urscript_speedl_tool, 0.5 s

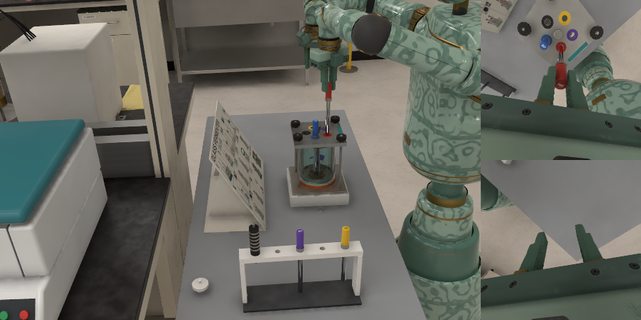R 228 641 1767, 0 100 0, -88 0 48, 44. L 230 594 1450, 0 100 0, 87 0 50, 17. Base. Camera 982, -3 50 87, 100 6 0

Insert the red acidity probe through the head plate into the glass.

speedl(in_tool([0.000, 0.000, 0.000, 0.00, 0.00, 0.00]), a=5) # right
rq_move(153) # right
speedl(in_tool([-0.002, 0.002, 0.104, 0.00, 0.00, 0.00]), a=5) # left
rq_move(255) # left
set_base([0.000, 0.000, 0.000])
